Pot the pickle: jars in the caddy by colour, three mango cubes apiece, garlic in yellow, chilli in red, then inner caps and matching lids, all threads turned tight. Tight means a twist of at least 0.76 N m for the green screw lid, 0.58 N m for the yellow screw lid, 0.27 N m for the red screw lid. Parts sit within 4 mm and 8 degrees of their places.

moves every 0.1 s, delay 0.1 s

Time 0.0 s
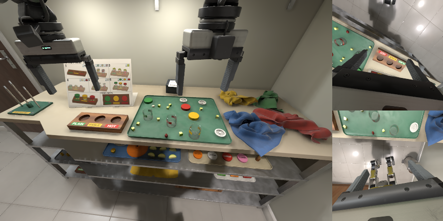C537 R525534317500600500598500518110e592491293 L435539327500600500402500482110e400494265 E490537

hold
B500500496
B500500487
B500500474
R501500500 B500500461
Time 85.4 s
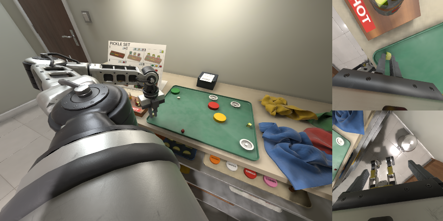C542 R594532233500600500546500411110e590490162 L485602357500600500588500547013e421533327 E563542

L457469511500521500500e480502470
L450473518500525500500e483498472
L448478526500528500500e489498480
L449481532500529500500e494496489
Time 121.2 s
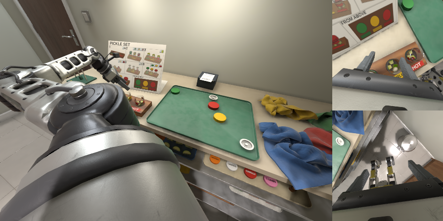C542 R594532233500600500546500411110e590490162 L449583398549584525546500411069e412537313 E563542

L563503500499498501500
L563503500499498502500
L563503500499498502500e519493528
L563504500499498501500e522496529
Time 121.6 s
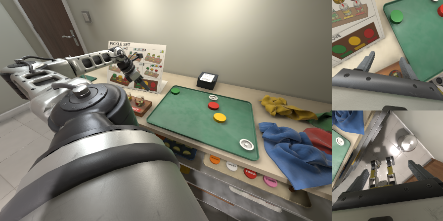C542 R594532233500600500546500411110e590490162 L476584399545585525548500412069e417533321 E563542

L562505500499498501500e527496531
L562506500499497502500e531495532
L563505500499497502500e537496533
L563506500499498502500
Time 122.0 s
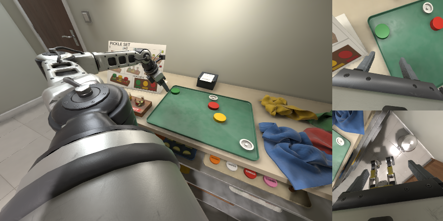C542 R594532233500600500546500411110e590490162 L503586399542587526551500414069e428531335 E563542

L562506501499498501500
L562507500499498501500
L562507500499498502500
L562508500499498502500
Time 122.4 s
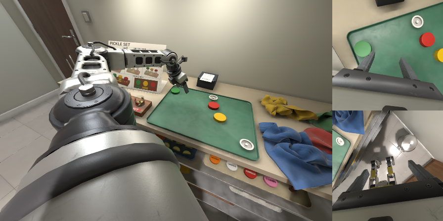C542 R594532233500600500546500411110e590490162 L530589399539588525554500416069e448531347 E563542

L562508501499497501500
L561509501500498501500e561500510
L559510500500498501500
L555509501500498501500
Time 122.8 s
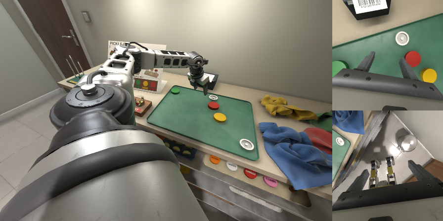C542 R594532233500600500546500411110e590490162 L557593399536590525557500418069e473532354 E563542

L540510501
L524507502
L510504502500500500500
hold
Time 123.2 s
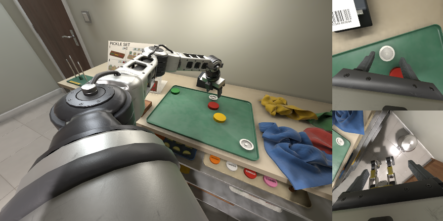C542 R594532233500600500546500411110e590490162 L574597399535590525558500419069e493534353 E563542

hold
hold
hold
hold
L500504502
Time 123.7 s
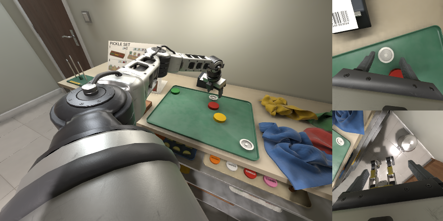C542 R594532233500600500546500411110e590490162 L575597400535591525558500419069e494534353 E563542

L500509503
L501514503
L502516504
L502514503
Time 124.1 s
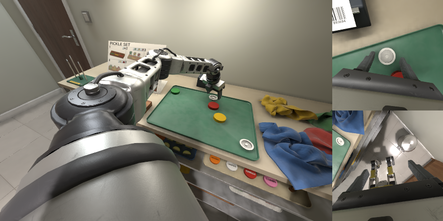C542 R594532233500600500546500411110e590490162 L576601401535591525558500418069e495536352 E563542

L502511502
hold
hold
L500500500
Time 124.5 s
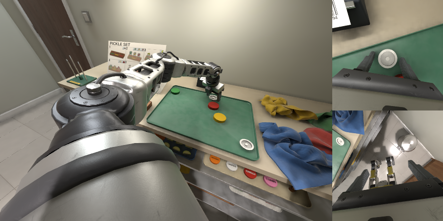C542 R594532233500600500546500411110e590490162 L576605402535591525558500419069e498538351 E563542

L500500500500500500477
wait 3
L500500500500500500495
hold
hold
L499493500
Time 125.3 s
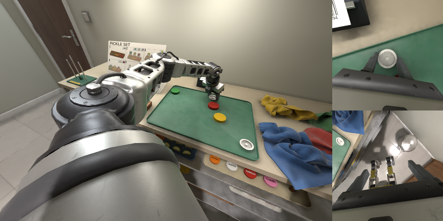C542 R594532233500600500546500411110e590490162 L576605402535591525558500419050e498538351 E563542

L496487500
L483483499500501500500
L468484497500503500500
L452484496500505500500
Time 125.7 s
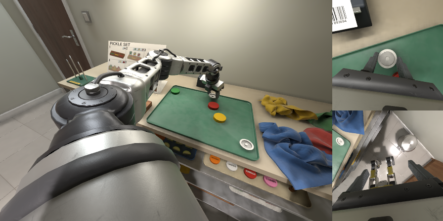C542 R594532233500600500546500411110e590490162 L573601401535590525558500418050e493536353 E563542

L443484495499506500500
L438485494499507500500
L437486494499508500500
L436487494500508501500
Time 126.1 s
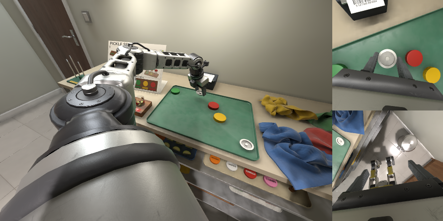C542 R594532233500600500546500411110e590490162 L551594399537590522551500414050e468532353 E563542

L436488494500508501500
L437489494499508500500
L436490494499508500500e452499475
Re500502500 L436490494500508500500e455502471
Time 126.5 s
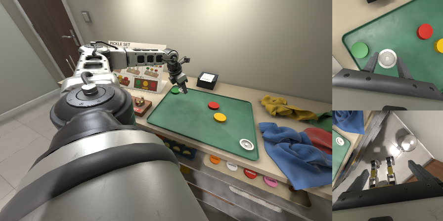C542 R594532233500600500546500411110e590490162 L524589396539591518541500409050e444530346 E563542

L436490493500509500500e461502470
L436491494499509500500e465503469
L436492494499508500500e470504470
L436493494500508500500e474503471
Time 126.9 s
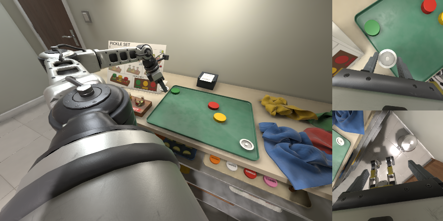C542 R594532233500600500546500411110e590490163 L496585394541590513529500404050e426531333 E563542

L435493494500507501500e478504472
L435495494500507501500
L437497494500507500500
L440501495500506500500
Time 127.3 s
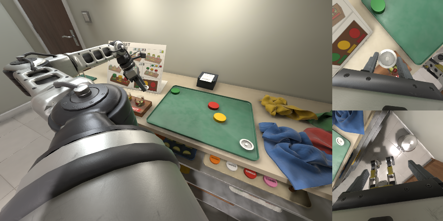C542 R594532233500600500546500411110e590490162 L469582391542591508518500402050e416533320 E563542

L447504495499505501500e494504489
L465509497499504501500
L483512499
L494508500
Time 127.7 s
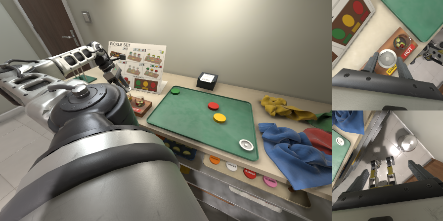C542 R594533233500600500546500411110e591490162 L447584389542591504511500401050e413535315 E563542

hold
L500500500
hold
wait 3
L500504500
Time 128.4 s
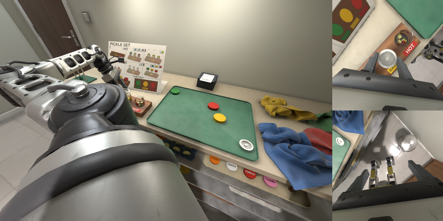C542 R594533233500600500546500411110e591490162 L445586388542591504510500401050e413535315 E563542

L500508500
L500509501
L500507501501501500500
L500504500
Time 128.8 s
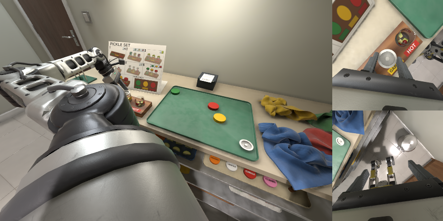C542 R594533233500600500546500411110e591490162 L445589389542591504510500401050e413536315 E563542

L500501499500500500516
hold
L500500500
hold
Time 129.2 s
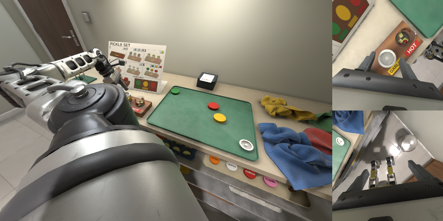C542 R594533233500600500546500411110e591490162 L445590389542591504510500400066e413536315 E563542

hold
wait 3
L503494499
L509489497500501501500
L525488492500502502500
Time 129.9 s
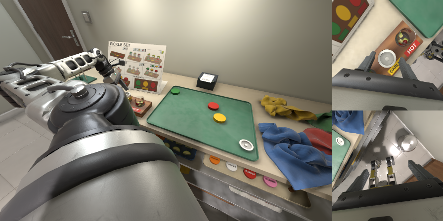C542 R594533233500600500546500411110e591490162 L446589388542591504510500400066e413536315 E563542

L542490488500502503500
L552494484500503504500e502494505
L557497481499504504500e506497511
L558499479499504504500e508497514
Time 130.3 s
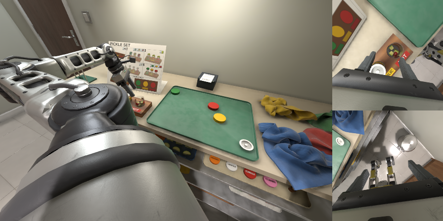C542 R594532233500600500546500411110e590490162 L461584384538593503506501400066e413532315 E563542

L558500478500503504500e511494518
L557502476500504504500e514495521
L557503476500504504500e519496526
L556503475500504505500e525497530
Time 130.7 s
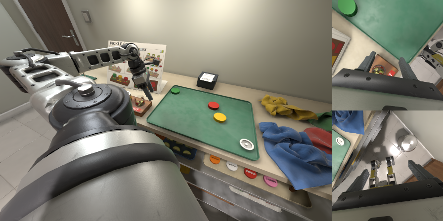C542 R594532233500600500546500411110e590490163 L486584374532595501501500400066e418530323 E563542

L556504474500504505500e530498532
L556504474500504505500e535500534
L555505473500504505500
L555505472500504505500
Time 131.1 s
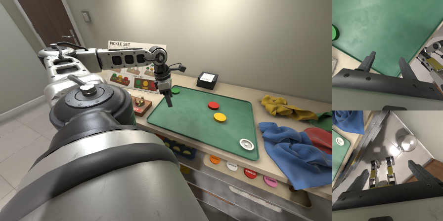C542 R594532233500600500546500411110e590490162 L511586364524597499495500400066e431529337 E563542

L554506471500504505500
L554506471500504505500
L553506471501504504500
L553506470501504504500
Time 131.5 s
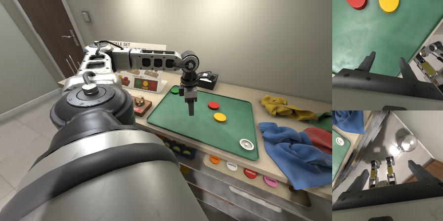C542 R594532233500600500546500411110e590490162 L534588351516599498489500401066e453531350 E563542

L552506468501504505500e566502510
L552507467501504505500e569501503
L552507467501504504500e568503496
L551508466500504504500e565505490
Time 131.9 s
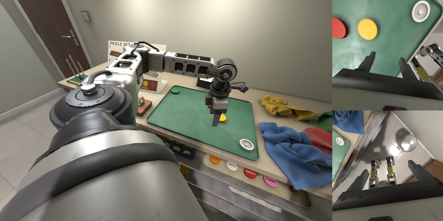C542 R594532233500600500546500411110e590490162 L557591338509600499483500401066e481532354 E563542

L550509466501504504500e563504484
L548510466501504503500e559505479
L543509468501503502500e553503476
L531509476501502502500e536505480
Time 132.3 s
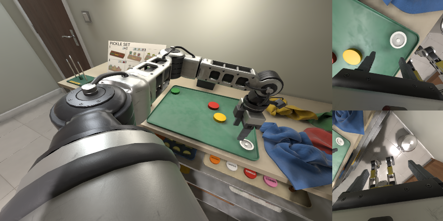C542 R594532233500600500546500411110e590490162 L578595324502600500477500403066e509534348 E563542

L519507485e523503486
L508505493500501500500e509502494
hold
hold
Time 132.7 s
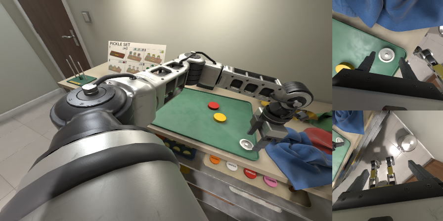C542 R594532233500600500546500411110e590490162 L587598316500600501475500403066e520535341 E563542

hold
hold
L498504502
L496508503
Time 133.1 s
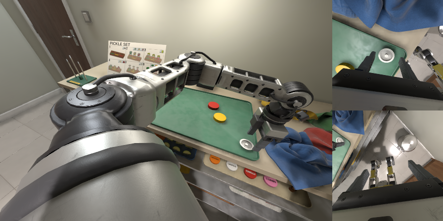C542 R594532233500600500546500411110e590490162 L587598316500600500475500403066e520535341 E563542

L495513503
L495516502
L497515501
L499511501
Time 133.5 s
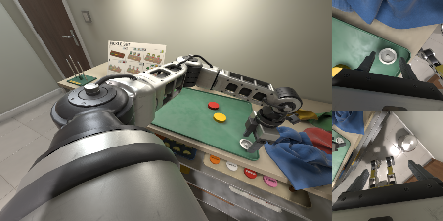C542 R594532233500600500546500411110e590490162 L585604317500600500475500403066e519538342 E563542

L500506500
hold
hold
L500500500500500500480
hold
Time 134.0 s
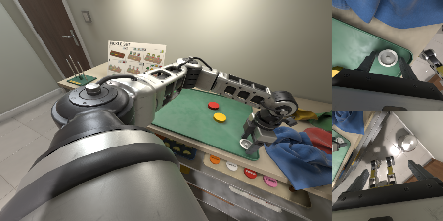C542 R594532233500600500546500411110e590490162 L585606317500600500475500403066e519539342 E563542

hold
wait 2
L500499500500500500495
hold
hold
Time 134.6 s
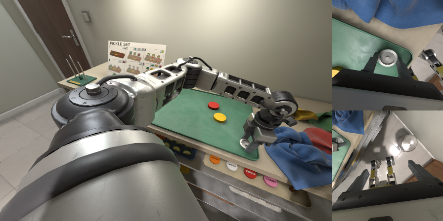C542 R594532233500600500546500411110e590490162 L585606317500600500475500403050e519539342 E563542

hold
L500494501
L497487503
L486484511
L474486522
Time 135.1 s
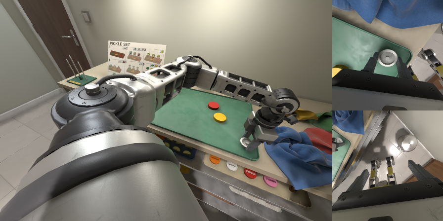C542 R594532233500600500546500411110e590490162 L585603318500600500475501403050e518538343 E563542

L461486532
L452487537
L448488537
L446489537
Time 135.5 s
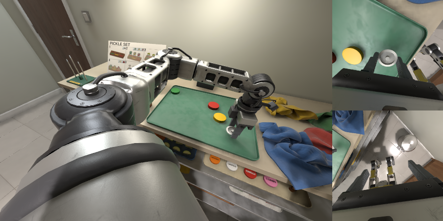C542 R594532233500600500546500411110e590490162 L569597330501600500475501403050e500534351 E563542

L445490536
L444490535
L444491533
L443491532
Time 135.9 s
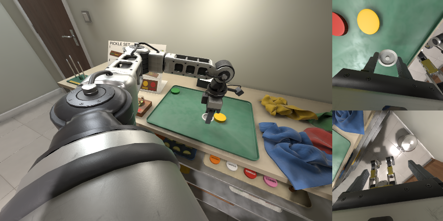C542 R594532233500600500546500411110e590490162 L546592345501600500475500403050e474532354 E563542

L442492531
L442492530
L441492528
L440493527
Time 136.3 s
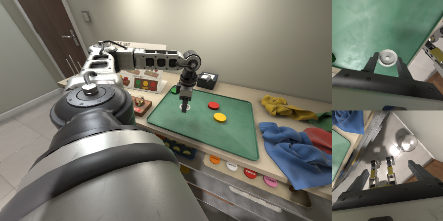C542 R594532233500600500546500411110e590490162 L521589359501600500475500403050e450530348 E563542

L440494526e457500474
L439494525e463502474
L439494523e466501472
L439495522e471500473
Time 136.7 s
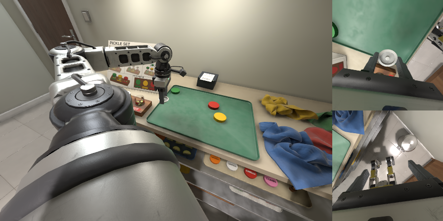C542 R594531233500600500546500411110e590490162 L495585370501600500475500403050e431529337 E563542

L441497519e476501475
L447499516e481501478
L463503510
L480506505
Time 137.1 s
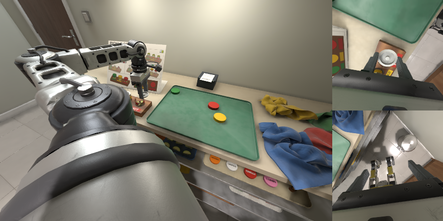C542 R594532233500600500546500411110e590490162 L470584378501600500475500403050e420530326 E563542

L493505502
hold
hold
hold
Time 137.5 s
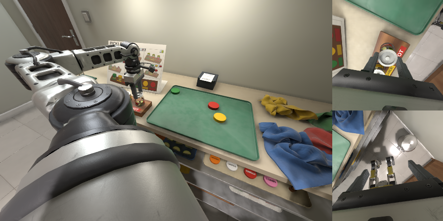C542 R594532233500600500546500411110e590490162 L465586379500600500475500403050e419530324 E563542

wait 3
L500504500
L500509500
L499510500
L499507500
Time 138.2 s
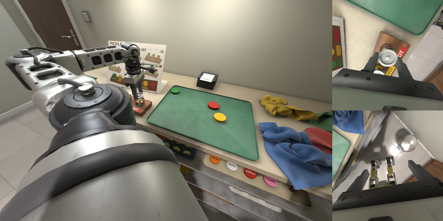C542 R594532233500600500546500411110e590490162 L465588379500600500475500403050e419530324 E563542

L500504500
L500501500500500500516
hold
L500500500
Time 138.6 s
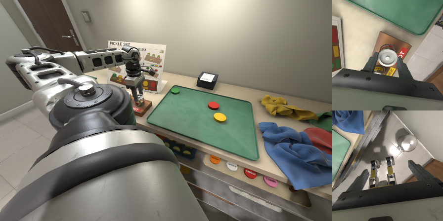C542 R594532233500600500546500411110e590490162 L465590379500600500475500403064e419530324 E563542

hold
hold
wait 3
L504496499500499500500
L511492498500497500500
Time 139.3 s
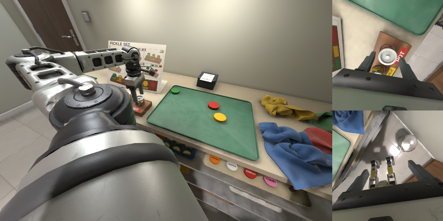C542 R594532233500600500546500411110e590490162 L465590379500600500475500403066e419530324 E563542

L527492494500493500500
L543495491500489500512
L554499488500486500500e522502526
L559501487500484500500e528503529
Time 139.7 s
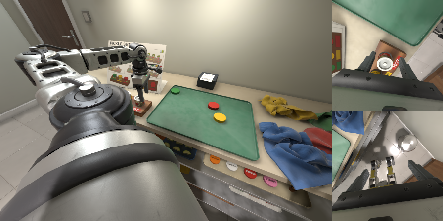C542 R594532233500600500546500411110e590490162 L476587377500600500485500401074e422529329 E563542

L560502487500483500500e533502530
L560503487500483500500
L561504486500482500500
L561505486500481499500
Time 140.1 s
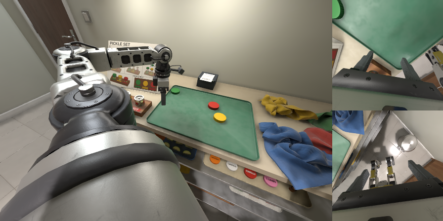C542 R594532233500600500546500411110e590490162 L501588371500600500509500400078e436530341 E563542

L560505487500481499500
L560505487500481500500
L561506487500481500500e554500517
L561507486500481499500
